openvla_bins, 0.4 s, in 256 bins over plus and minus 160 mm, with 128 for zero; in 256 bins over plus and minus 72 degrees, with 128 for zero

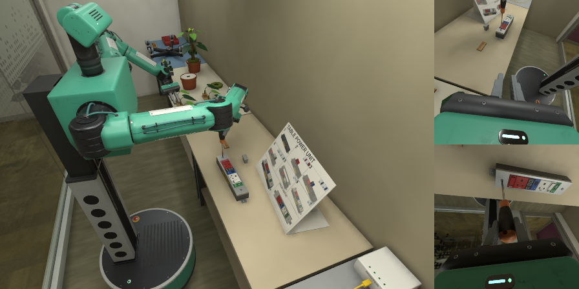R 26 -65 1249, -37 89 28, 63 46 -62, 32. L -250 -265 1538, 44 87 -22, -86 34 -37, 16. Base. Camera 942, -4 -78 -62

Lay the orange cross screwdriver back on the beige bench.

128 129 128 129 149 145 1 128 128 128 128 128 128 36 128 128 128
